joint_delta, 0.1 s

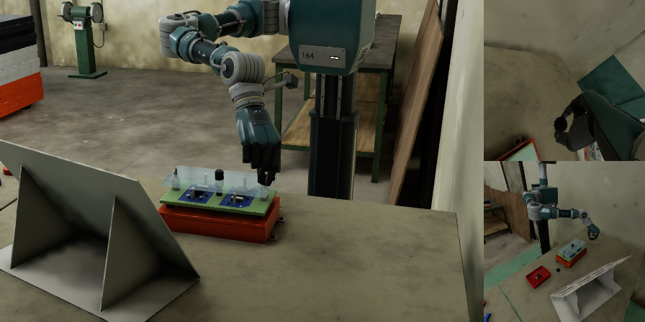R joints 87 18 -92 78 76 -51 18, 634 96 171, 2 -2 -100, 69 72 0, 13, tips 15 27 124, 15 65 125, 7 45 63, -10 42 56, -22 41 51. Torso joints 728. Base. Camera 1604 542 624, -83 -43 -37, -46 89 0

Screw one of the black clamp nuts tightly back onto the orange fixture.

R514569483632462495586487t501513497i502489497m500500500r500500500l500500501 B500500500
